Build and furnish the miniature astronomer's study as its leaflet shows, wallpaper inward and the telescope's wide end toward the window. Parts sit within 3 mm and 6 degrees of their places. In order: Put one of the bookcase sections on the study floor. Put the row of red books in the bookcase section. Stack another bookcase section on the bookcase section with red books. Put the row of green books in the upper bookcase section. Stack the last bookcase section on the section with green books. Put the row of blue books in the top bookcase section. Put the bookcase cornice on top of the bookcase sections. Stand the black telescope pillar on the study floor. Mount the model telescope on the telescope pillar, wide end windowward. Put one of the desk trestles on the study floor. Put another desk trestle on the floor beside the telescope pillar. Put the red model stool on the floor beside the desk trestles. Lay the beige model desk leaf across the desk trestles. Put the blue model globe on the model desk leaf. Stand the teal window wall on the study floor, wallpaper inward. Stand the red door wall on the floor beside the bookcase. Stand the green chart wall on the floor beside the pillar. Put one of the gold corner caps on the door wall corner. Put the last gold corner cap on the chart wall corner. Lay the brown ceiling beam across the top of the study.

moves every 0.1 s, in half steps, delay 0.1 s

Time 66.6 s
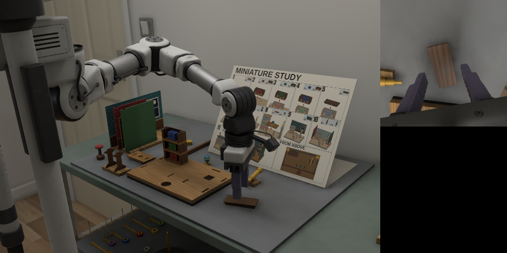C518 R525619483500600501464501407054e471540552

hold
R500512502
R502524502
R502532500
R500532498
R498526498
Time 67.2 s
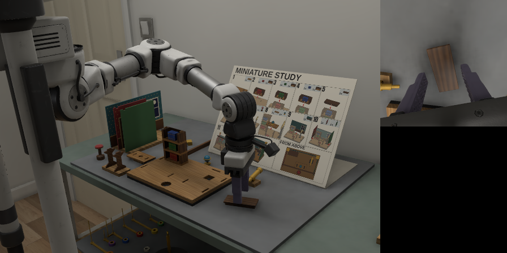C518 R525623484500600501464501407054e472543552

R500516500
hold
R500502500
R500502500500500500460
R500502500500500500460
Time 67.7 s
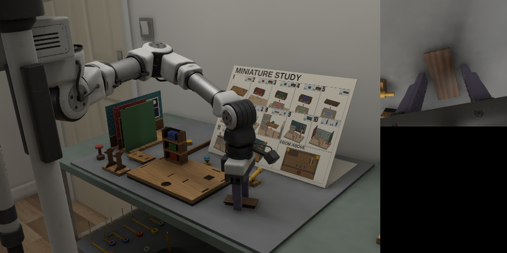C518 R525627483500600501464501407054e472545552

R500500500500500500460
hold
R500500500500500500462
R500500500
hold
hold
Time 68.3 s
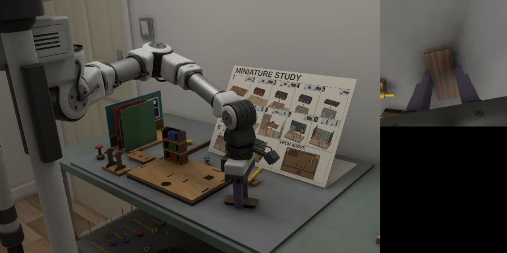C518 R525627483500600501464501407035e472545552

R498470502
R497438505
R490406514500504500500
R480398527500508500500
R464408554500512500500
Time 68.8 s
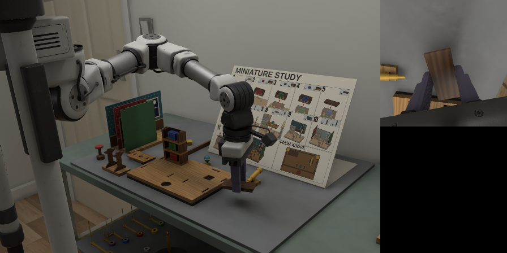C518 R524616484500600501463501407035e470539553

R447428575500516502500
R435446591500518502500
R432458597500520502500
R430462600500520500500e363498527
R430462600500520500500
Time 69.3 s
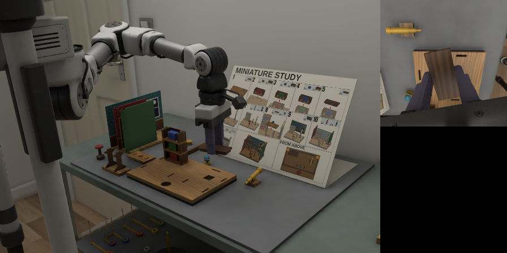C518 R509598505500600501449501414035e443529561

R430464598500518502500
R432464597500518502500
R432462597500518502500
R432466597500516502500
R432482595500512502500
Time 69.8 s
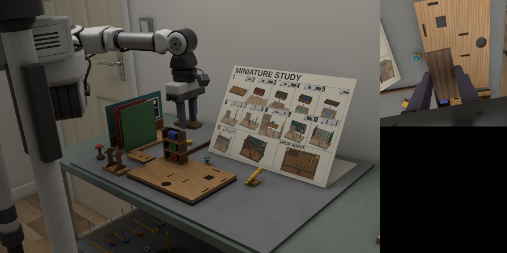C518 R491588530500600500436500424035e410530562

R438504586500508500500
R462532556502506500500
R486548524
R499540504
R500518500
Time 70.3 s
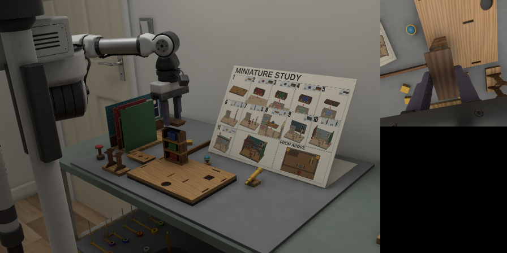C518 R481593545499600501431500427035e392535558

R500504498
hold
hold
hold
R500500500
R500504500
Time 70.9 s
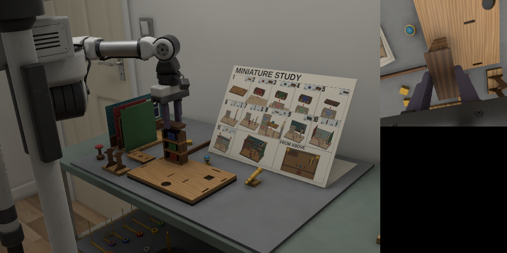C518 R481594545500600501431501427035e392536558

R500508500
R500510500
R500510500
R500512500
R500510500
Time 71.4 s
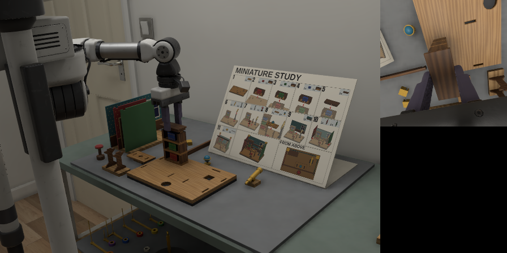C518 R481596545500600501431501427035e392536558

R500506500
hold
hold
R500502500500500500513
hold
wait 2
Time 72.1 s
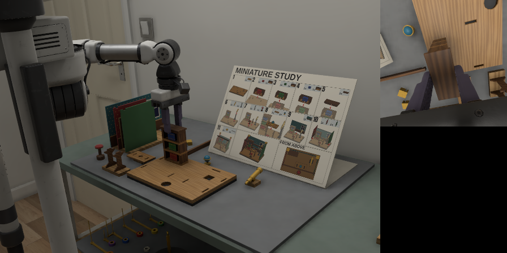C518 R481597545500600501431501427035e392537558

hold
hold
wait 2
R500468500
R503438504500500500486
R517426530500506500500
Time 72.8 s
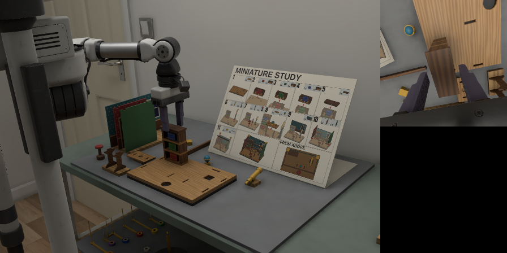C518 R481594545500600501431501427048e392536558

R535436559500516500500
R554462587498532500500
R564488601500546500500
R567506609500556500500
R568508611502564500500
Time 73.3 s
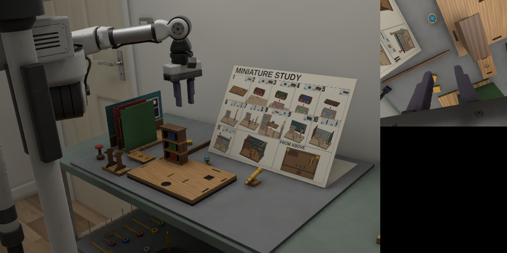C518 R492583563500600500415500447034e401532561

R568510611502568500500
R568510611502568500500
R568510611502568500500
R568510611502568500500
R568510611502566500500
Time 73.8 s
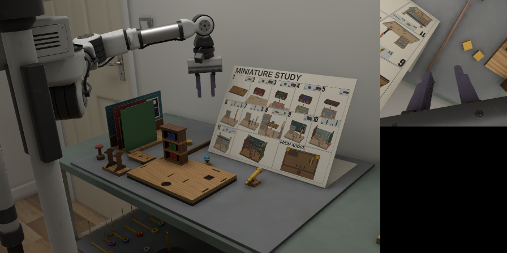C518 R509585592499600500400499503034e421537565

R565512609502562498500
R560526600502548498500
R554542589504536499500
R538556561504520499500
R519562531504510499500
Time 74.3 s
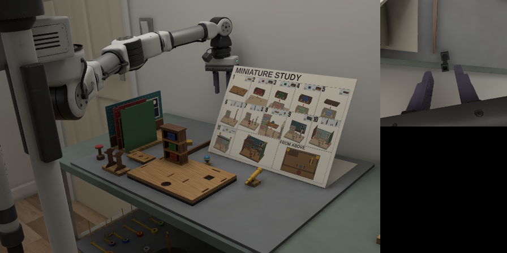C518 R524591616500600500410500544034e451540561

R504548512
R501524504
hold
hold
hold
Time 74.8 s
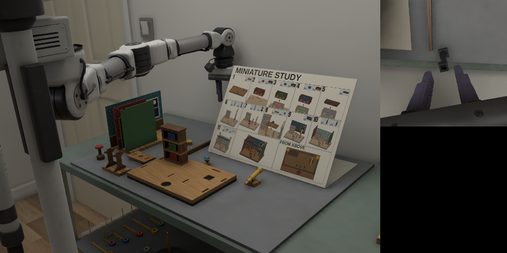C518 R525598619500600501411499546034e456544560

R500520500
R500540500
R500554498
R500550498
R500538500
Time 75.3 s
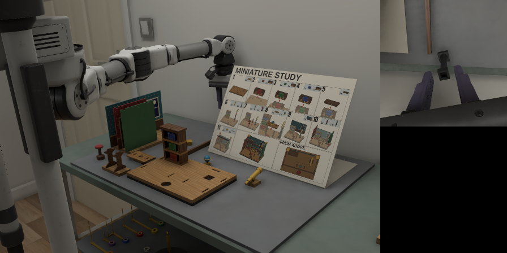C518 R525605619500600501411499546034e456547560

R498526500
R500514500
hold
hold
R500500500500500500466
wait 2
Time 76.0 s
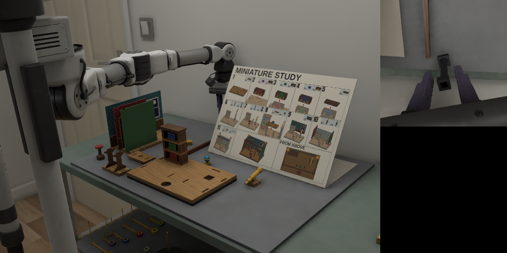C518 R525611619500600501411499546034e455550560

hold
hold
hold
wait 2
R500470500
R500438498
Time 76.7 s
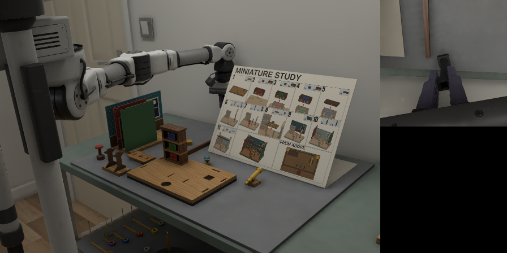C518 R525611619500600501411499546015e455550560

R495406493
R487400482
R473418456498502500500
R457450430498504500500
R444476409498506500500
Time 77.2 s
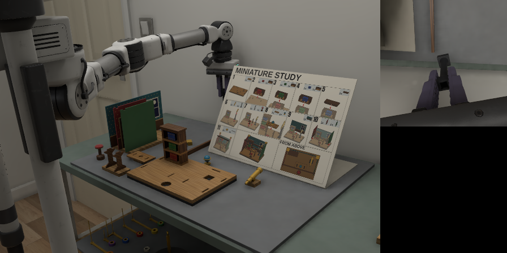C518 R523591614500600501412499547015e449540562

R438490398498508500500e385504514
R441496390498510500500
R448498385498510500500
R458500381498510500500
R465500380496512501500
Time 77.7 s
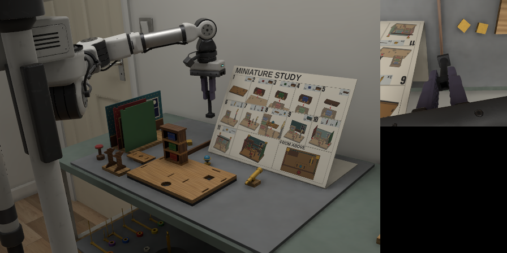C518 R509588589500600502415499553015e421539565

R471500377496512501500
R475500376498512500500
R483500375498512500500
R489498376498510500500
R497500375498510500500
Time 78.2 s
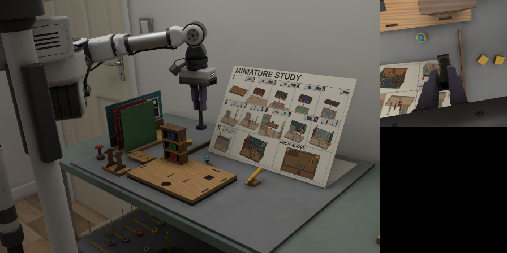C518 R502588561501600501420500560015e412539564

R505500374498512500500
R513502373498510500500
R519504374498508500500
R520526390498506500500
R517552410
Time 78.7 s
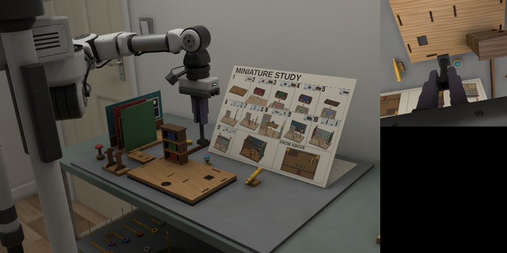C518 R503588526501600501426500567015e422536565

R512568444
R506568475
R501548496
R500524500
hold
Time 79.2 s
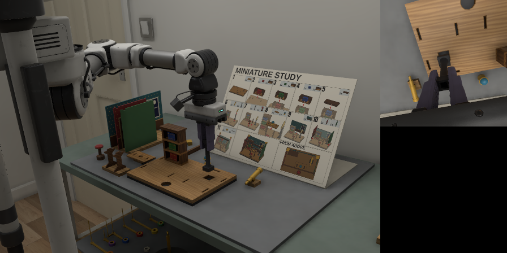C518 R506602514500600500427500568015e431542565

hold
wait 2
R500504502
R500508502
R500512500
R500512500
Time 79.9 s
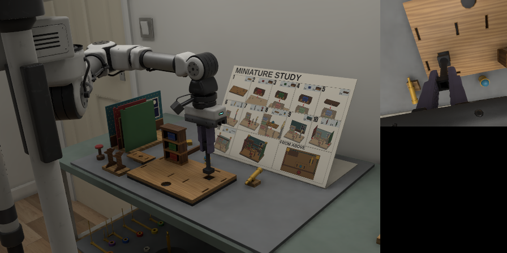C518 R506604514501600500427500568015e431542565

R500512500e496514503
R500512500
R500512500
R500510500
R500512500
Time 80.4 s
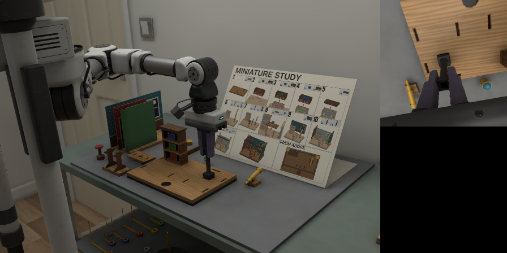C518 R506607514500600500427500568015e431545565

R500512500
R500512500
R500510500
hold
hold
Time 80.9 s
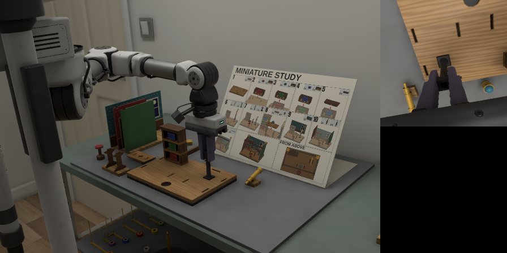C518 R506610514500600500427500568015e431546565

R500502500500500500513
hold
hold
hold
hold
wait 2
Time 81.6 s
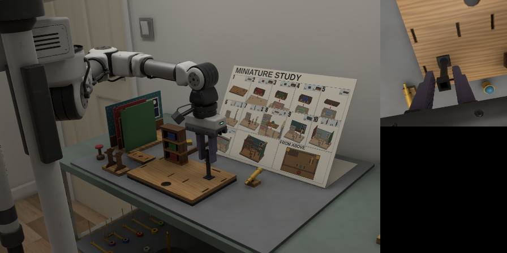C518 R506610514501600500427500568028e431546565

hold
R500470500
R500438500500500500503
R498408500
R502396500
R522404497
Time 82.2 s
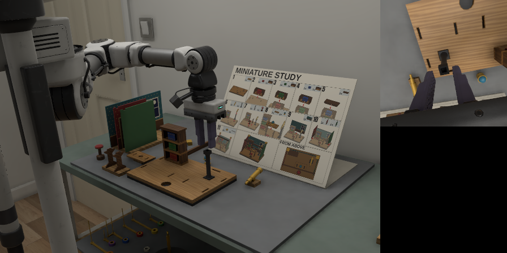C518 R505596514501600500427500568031e431541565

R545428493
R575478490
R597524487
R607552486
R603560486
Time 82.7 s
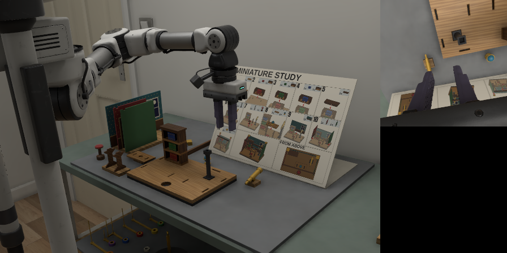C518 R519587512500600500427500568031e444534562

R579576488
R549592492502502500500
R524590496
R508574499
R502542500
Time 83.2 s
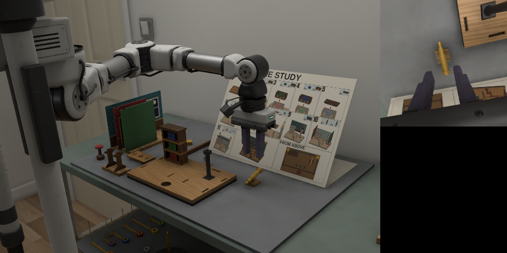C518 R536606510499600501428499569031e461543558

R500518500
hold
hold
hold
R500520500
R500540500e500526502
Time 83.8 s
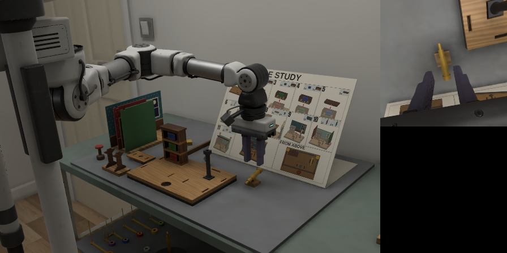C518 R537612510500600501428499569031e461546558

R500552500
R500548500
R500538500
R500526500
R500514500
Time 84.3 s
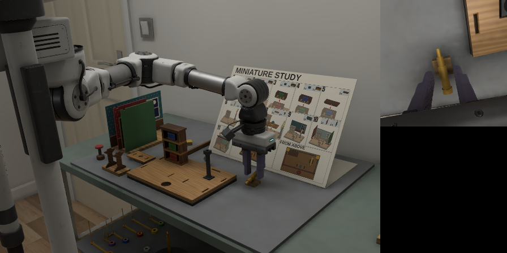C518 R537622510500600501428499569031e462552558

hold
hold
R500498500500500500469
hold
R500500500
hold
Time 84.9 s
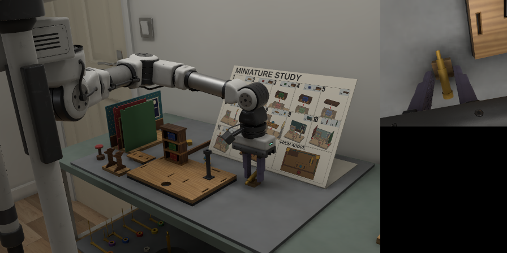C518 R537624510500600501428499569031e462552558

hold
hold
hold
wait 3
R500472500
R498440500
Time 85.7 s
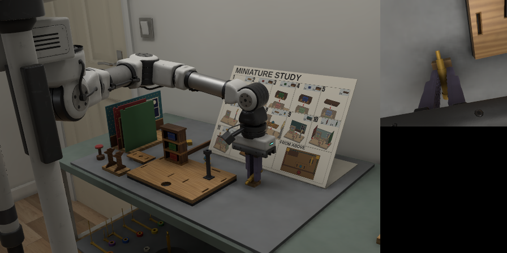C518 R537624510500600501428499569011e462552558

R490410502502500498500
R478398503
R451404510504500497500
R425418513504500497500e430460521
R407430516504500497500
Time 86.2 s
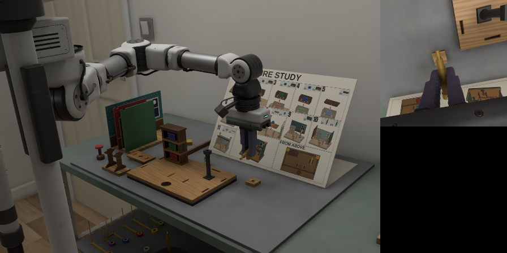C518 R532603511502600502428500569011e456541560

R403438517504500497500
R405460517504500497500
R417486515
R447522510
R478544503
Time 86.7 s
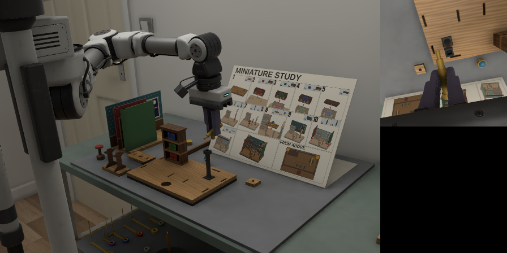C518 R509591514505600505428500569011e433535564

R498540500
R502518500
hold
hold
R500502500
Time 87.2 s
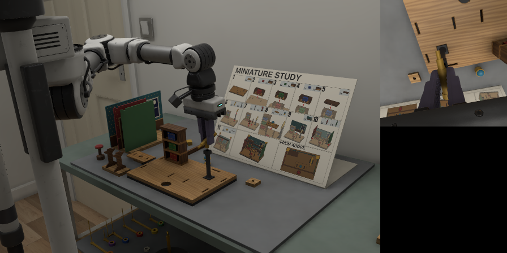C518 R506597515504600505428500569011e431538565

R500508500
R500512500
R500512500
R500510500
R500510498
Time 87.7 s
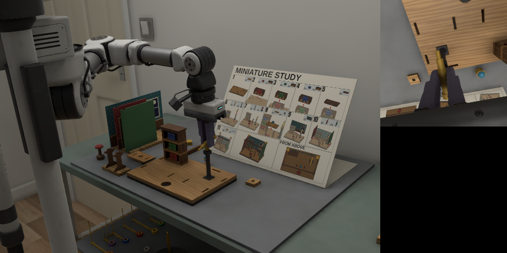C518 R506599515505600505428500569011e431539565

R500510500
R500512500
R500508500
R500504500
hold
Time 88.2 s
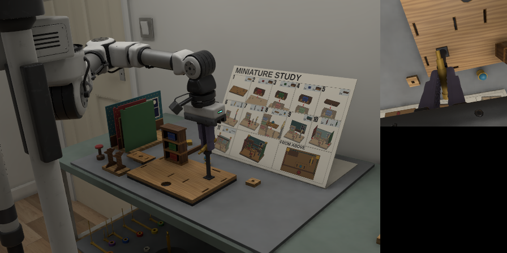C518 R506602515505600505428500569011e431540565

hold
R500502500500500500513
hold
hold
hold
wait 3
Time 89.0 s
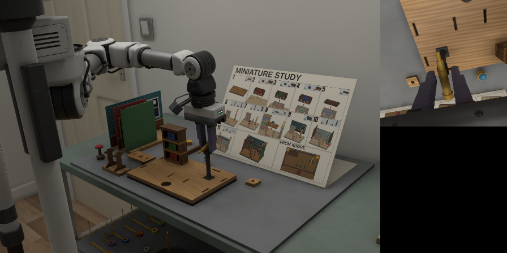C518 R506602515505600505428500569024e431540565

hold
R500470500
R498440500
R498424500
R500432500
R500458500
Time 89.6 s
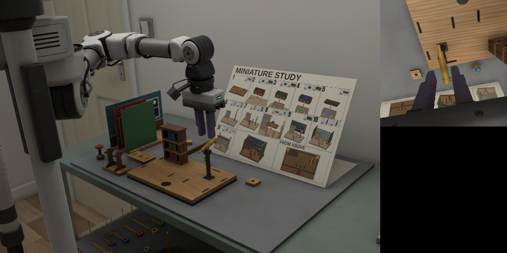C518 R506592515505600505428500569024e430535564

hold
hold
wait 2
B499500500
B491503500
B477508500
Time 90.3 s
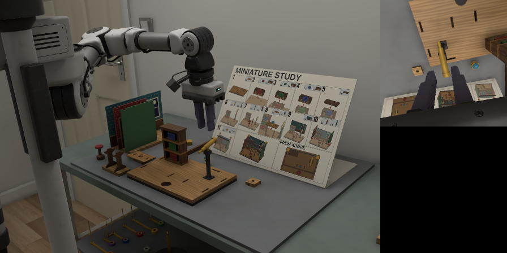C518 R506587514505600505428500569024e430532564

B463513500
B458515501
B463513501
B477508500
hold
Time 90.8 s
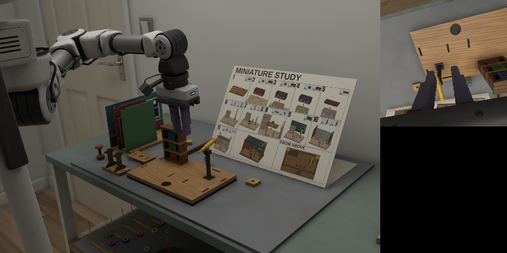C518 R489587506505600505428500569024e414532556

hold
hold
hold
hold
hold
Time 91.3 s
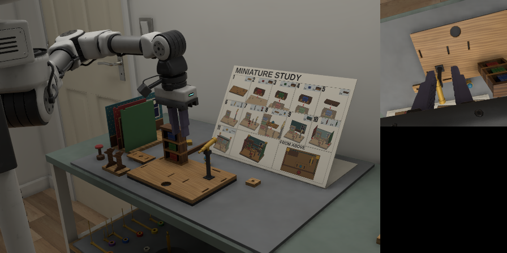C518 R489587506505600505428500569024e413532555

hold
R494472503
R485446510500500500504
R455452533
R424480556
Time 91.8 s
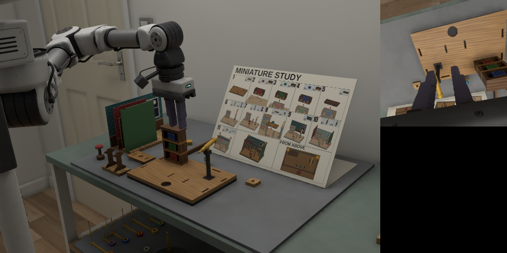C518 R487580508505600505428500569024e411530555

R401504570498500502500
R398516572496500503500
R398522572497500505500
R398524572
R398522572499500504500e372512443
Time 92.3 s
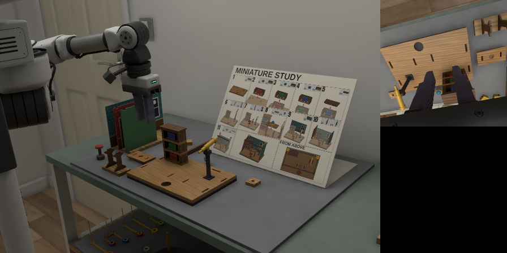C518 R462582525503600503428500569028e379537551

R398522572497500505500e376498432
R400522572e392508430
R403530569498500502500e407526431
R416552561498500502500e430540442
R434574546
